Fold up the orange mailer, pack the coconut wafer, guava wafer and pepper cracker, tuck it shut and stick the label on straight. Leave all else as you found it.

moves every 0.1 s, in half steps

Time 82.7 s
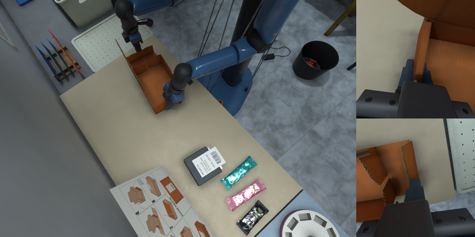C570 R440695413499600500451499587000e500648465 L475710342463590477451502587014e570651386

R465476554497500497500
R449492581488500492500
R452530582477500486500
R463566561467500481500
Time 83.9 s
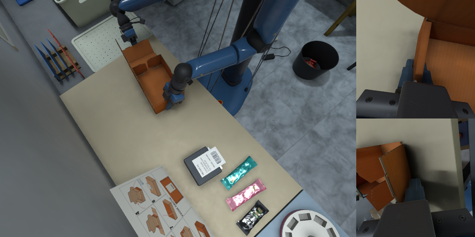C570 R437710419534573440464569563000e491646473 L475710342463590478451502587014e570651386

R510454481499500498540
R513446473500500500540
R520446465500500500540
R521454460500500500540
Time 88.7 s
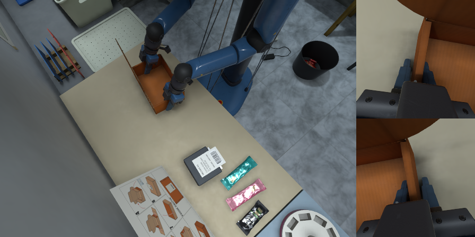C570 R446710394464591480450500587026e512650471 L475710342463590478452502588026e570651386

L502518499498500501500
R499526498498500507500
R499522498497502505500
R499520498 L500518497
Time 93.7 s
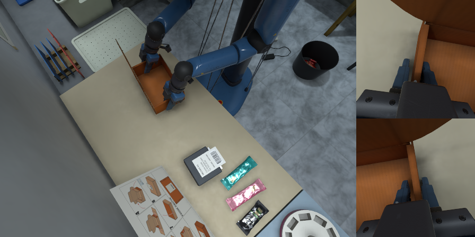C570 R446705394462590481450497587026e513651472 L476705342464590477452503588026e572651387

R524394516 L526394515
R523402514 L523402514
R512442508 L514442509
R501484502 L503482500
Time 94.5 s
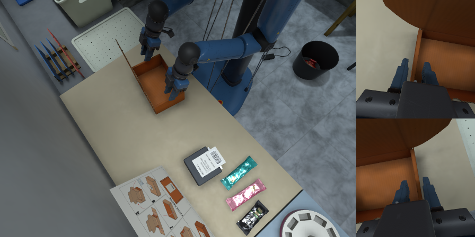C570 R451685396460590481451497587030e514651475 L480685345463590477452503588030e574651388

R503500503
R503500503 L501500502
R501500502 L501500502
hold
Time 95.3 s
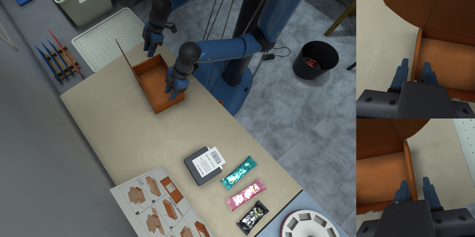C570 R455685404461590481451497587030e519651482 L481685345463590477452503588030e575651388

R539502585
R538502584
R534502576
R521502545
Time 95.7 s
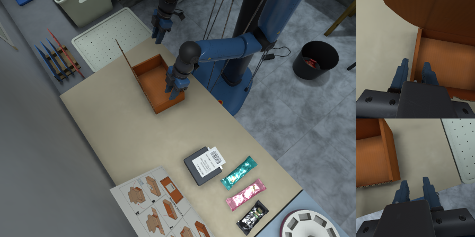C570 R463685423460590480451497587030e531648499 L481685345463590477452503588030e575651388

hold
hold
hold
hold
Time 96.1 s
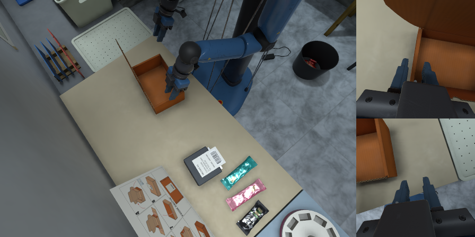C570 R464686424460590481451497587030e532647501 L481685345463590477452503588030e575651388

hold
hold
hold
hold
hold
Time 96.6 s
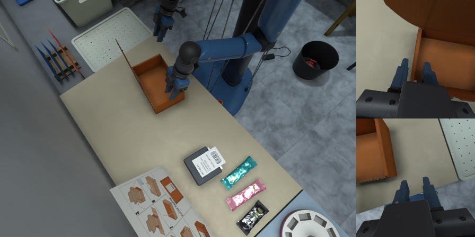C570 R464686424460590481451497587030e532647501 L481685345463590477452503588030e575651388

B499506499
B497516498
B495527496
R505498493 B494535495
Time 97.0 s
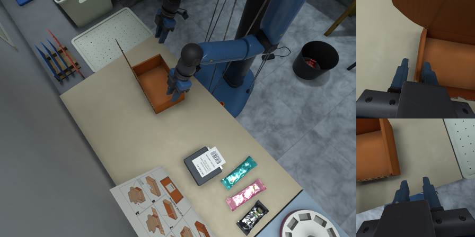C570 R467686421461590480451498587030e536647496 L484685342463590476452504588030e579651383

B493542495
B492545494
B492545493
B493542494
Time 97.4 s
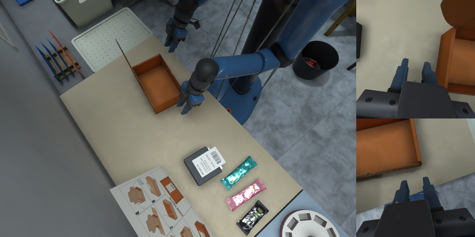C570 R480686406460590482453497588030e550648481 L495685327462590478454503589030e590651368

B494536495
B495529496
B497519497
B499508499
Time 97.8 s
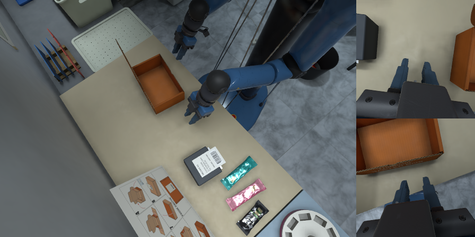C570 R489686397459590482454497589030e559648471 L503685317462590478455503589030e597651357

hold
hold
hold
hold
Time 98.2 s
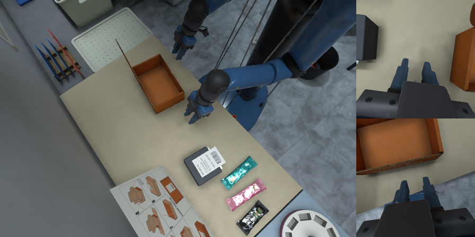C570 R488686398460590482454497589030e559648471 L502685318462590478455503589030e597651357

hold
hold
hold
hold
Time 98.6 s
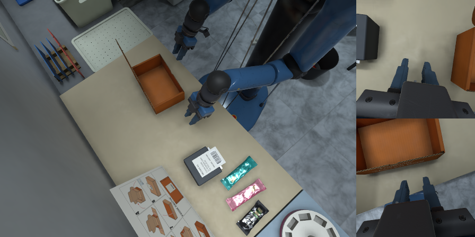C570 R488686397460590482454497589030e559648471 L502685317462590478455503589030e598651357

L545504466502494499540
L592510429507490496540
L607514413511490491540
L606514408512490484533
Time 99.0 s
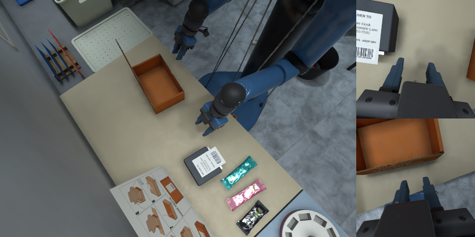C570 R488686397460590482454497589030e559648471 L517687305466592480450500587054e601650361

L603516408514490477500
L597520408518490471500
L593524403518490469500
L592530402518490469500
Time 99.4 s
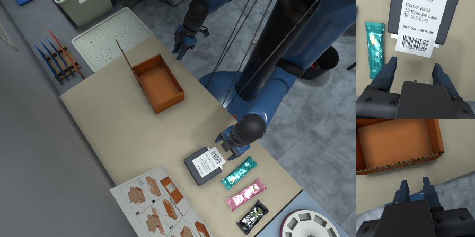C570 R488686397460590482454497589030e559647471 L539691284485598491444500583072e593651353

L588536400516488476500
L578538406513486481500
L548524442508490488500
L517506480
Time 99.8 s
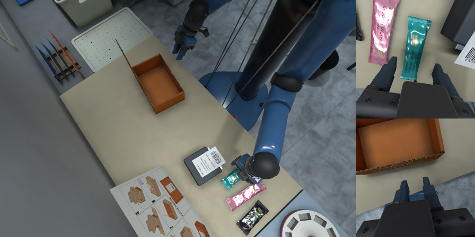C570 R488686397460590482454497589030e559647471 L554698266499600500438499578072e587649338

hold
hold
hold
hold
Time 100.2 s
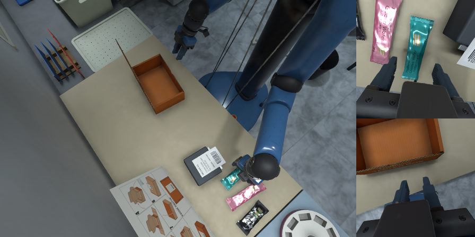C570 R488686397460590482454497589030e559647471 L554698266500600500437500578072e587649338

L499502498
L499502498
L499500498
hold
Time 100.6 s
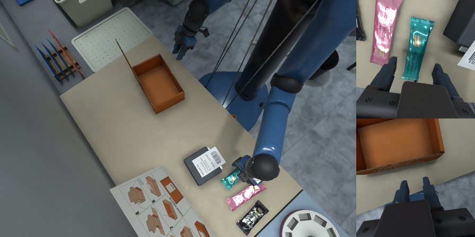C570 R488686397460590482454497589030e559648471 L554699265500600500437500578072e587649338

hold
hold
L499546496500502500500
L499586493
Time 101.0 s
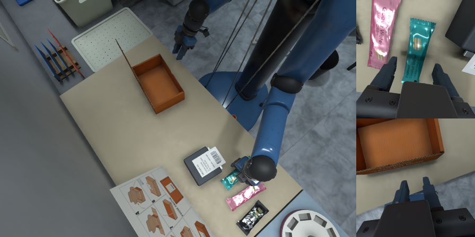C570 R488686397460590482454497589030e559647471 L554705265500600500438500578072e587649338

L500574497500502500500
L500540500498502501460
L500516500498500501460
L501504502500500500460
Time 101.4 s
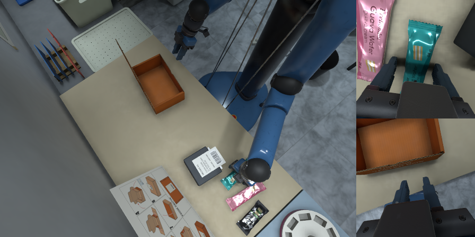C570 R488686397460590482454497589030e559647471 L554713264500600500438500579069e586648337

hold
L500502500500500500468
hold
L498502501500500500494
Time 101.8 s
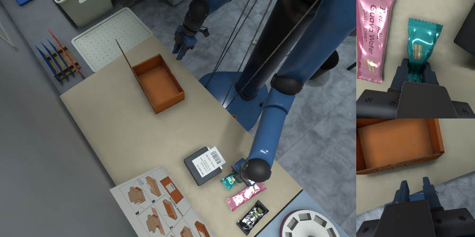C570 R488686397460590482454497589030e559647471 L554713265500600500438500579028e587649337

hold
L500500500500500500496
L500490500
L500472500
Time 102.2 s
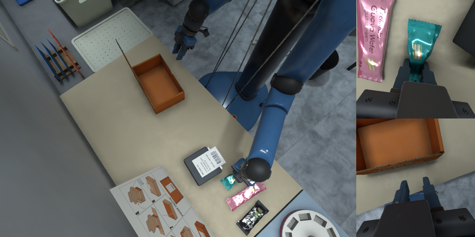C570 R488686397460590482454497589030e559648471 L554712265500600500438500579024e587649338

L500438500
L500414500
L500440500
L500478500
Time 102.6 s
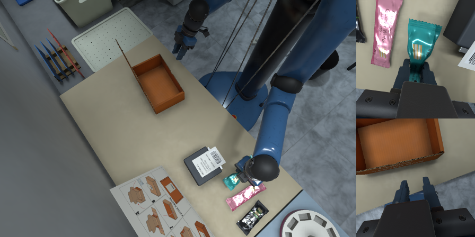C570 R488686397460590482454497589030e559647471 L554699265500600500438500579024e586649337

hold
hold
hold
hold
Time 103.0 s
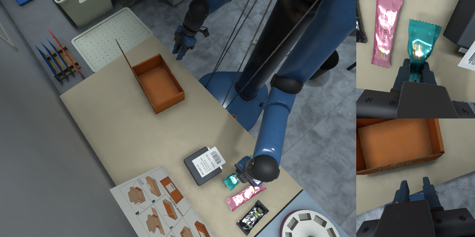C570 R488686397460590482454497589030e559648471 L554698265500600500438500579024e586648337

hold
hold
hold
L515482548498482507500
L527466596498466513500
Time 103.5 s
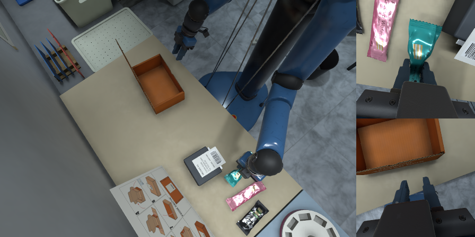C570 R488686397460590482454497589030e559647471 L556696272497600499431498573024e588649342

L517460617496458514500
L496460620496456514500
L466466614501460510500
L439474603504466507500
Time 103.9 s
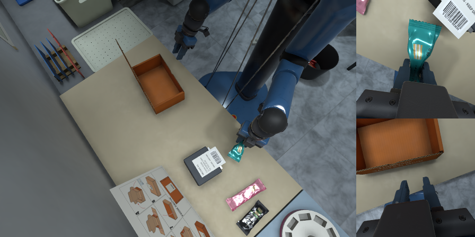C570 R488686398460590482454497589030e559648471 L553688297489599495413493549024e599650364

L417480593505470506500
L405484585505470506500
L401484581504472507500
L401484581504472507500
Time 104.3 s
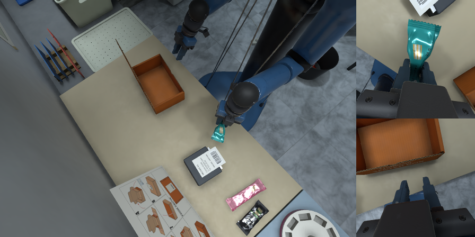C570 R488686397460590482454497589030e559648471 L532684315486599494405489529024e604650363

L399484582505472506500
L398484581505472506500
L399484579505472506500
L399484579504472505500
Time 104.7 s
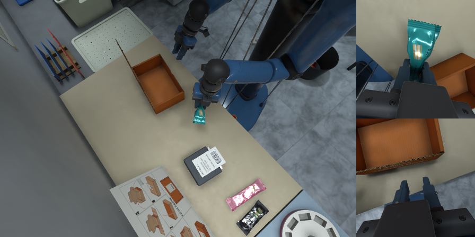C570 R488686397460590482454497589030e559648471 L511681333484599493401485507024e595651356

L398484581502472506500
L398484581504472507500
L397490579505472506500
L397496576504472505500
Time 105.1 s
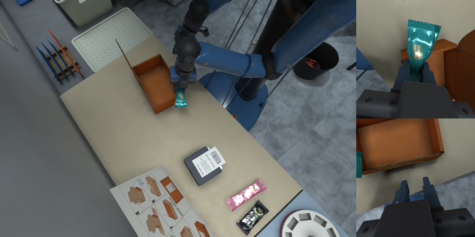C570 R488686397460590482454497589030e559648471 L488679350483598491403482486024e576649355

L395502575507468499500
L396506572510462494500
L393512569511460491500
L401516562511462491500
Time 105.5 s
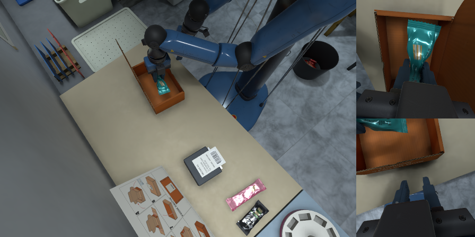C570 R488686397460590482454497589030e559648471 L466681366491599494410489458024e552640360

L438510538509476495500
hold
L498498501501498502500
hold
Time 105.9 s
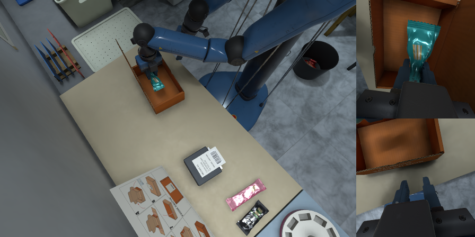C570 R488686397460590482454497589030e559648471 L461682369493600496413491451024e544635362

hold
hold
hold
L498500501
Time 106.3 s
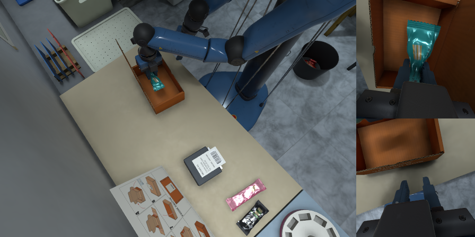C570 R488686397460590482454497589030e559648471 L461682369492600496413491451024e544635362

L498500501
hold
hold
hold
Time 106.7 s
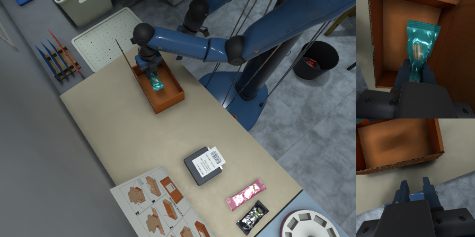C570 R488686397460590482454497589030e559648471 L460682369492600496413491451024e544635362

L497546497
L492594494
L492612491
L491606492
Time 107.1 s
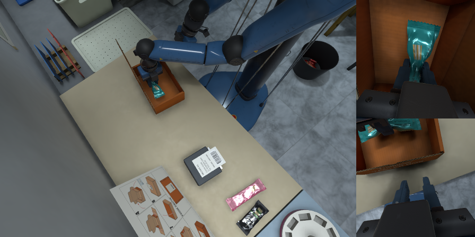C570 R488686397460590482454497589030e559648471 L459702368493600496413492451024e542634362

L495580494
L496546498501502502532
L500520500
L500506500
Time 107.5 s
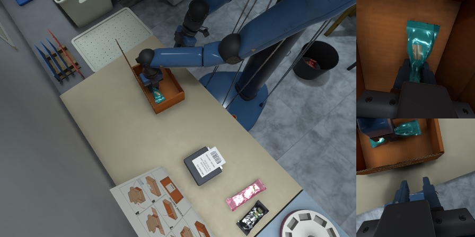C570 R488686397460590482454497589030e559647471 L458711367493600496413492452029e539632362

L500500500
hold
hold
hold
hold
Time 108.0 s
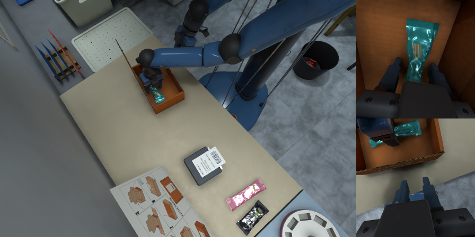C570 R488686397460590482454497589030e559648471 L458711367492600496413491452056e540632362

hold
hold
L503498500
hold
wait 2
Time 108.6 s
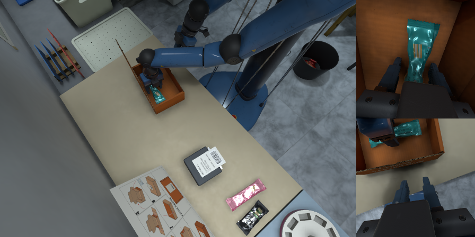C570 R488686397460590482454497589030e559648471 L458711367492600496413491452056e540632362

L504454502
L508406503
L510390505
L514398498499502498505
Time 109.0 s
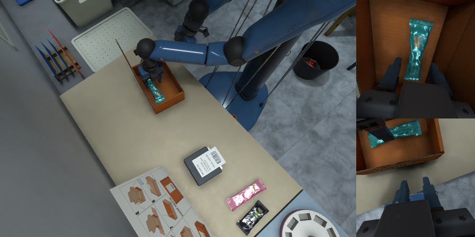C570 R488686397460590482454497589030e559648471 L460695368492600496413491452056e544635361

L541438459499516498500
L571482417499530498500
L585504397497538497500
L587506396497540497500
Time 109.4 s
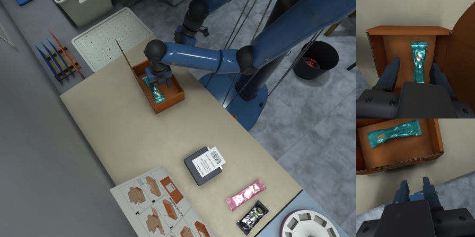C570 R488686397460590482454497589030e559648471 L472687353492600497405491470061e556642356

L587504396499538498500
L585502397499538498500
L585502397497536497500
L582502397497532497500
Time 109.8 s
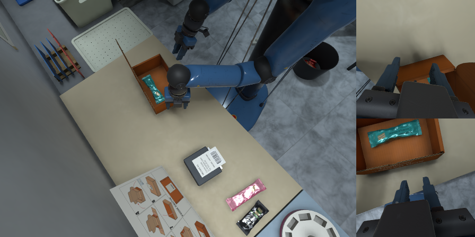C570 R488686397460590482454497589030e559647471 L491687330491600498400491498061e571647350

L583500394497530497500
L581498392497528497500
L581496392497528497500
L583496394499528496500
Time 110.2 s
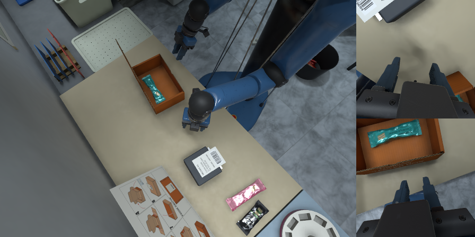C570 R488686397460590482454497589030e559647471 L508687307492600499402493520061e579649347

L583496394499528496500
L581496392497528497500
L583502394497528497500
L583508394499530496500
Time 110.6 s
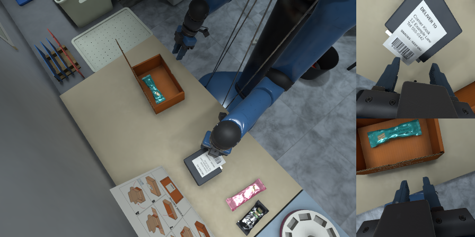C570 R488686397460590482454497589030e559647471 L526686284494600500409494541061e581649341

L584514395498536494500
L584522395498542494500
L584528398498546494500
L582534400497548497500
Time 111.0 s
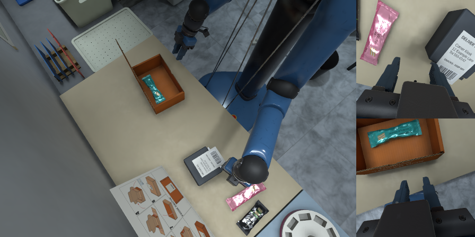C570 R488686397460590482454497589030e559647471 L543691261497600501425497566061e581646330

L584538401497550497500
L577536409498546494500
L549522444497528497500
L519508479499510498500
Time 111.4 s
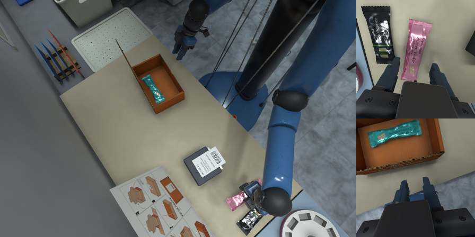C570 R488686397460590482454497589030e559647471 L558698243499600501449499586061e583642319

hold
hold
hold
hold
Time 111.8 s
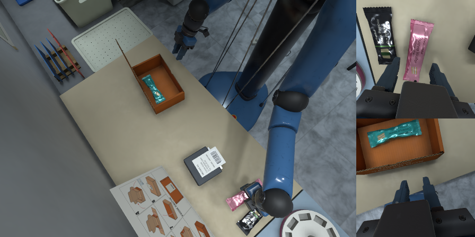C570 R488686397460590482454497589030e559647471 L558698243500600500449500586061e583642319

L501546502
L503588503
L501574504
L500538500498500501468
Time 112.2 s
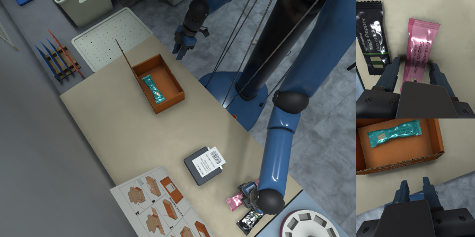C570 R488686397460590482454497589030e559648471 L559711243500600501449499586061e583642319

L500516500
hold
hold
hold
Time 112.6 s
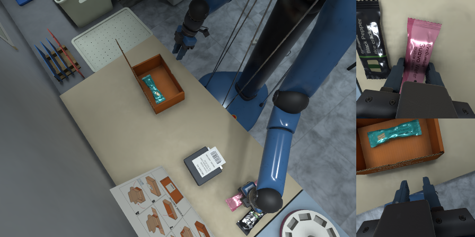C570 R488686397460590482454497589030e559647471 L559713243500600500449500586037e583642319

hold
L500502500500500500497
L500502500500500500490
L500500500500500500497
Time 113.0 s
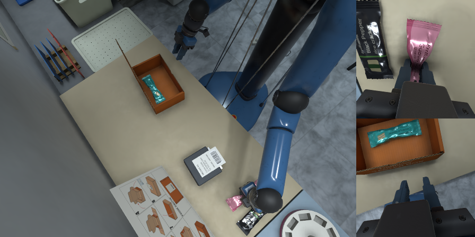C570 R488686397460590482454497589030e559647471 L559713243500600500449500586020e583642319

L500490500500500500505
L500470500
L499436498
L500414500
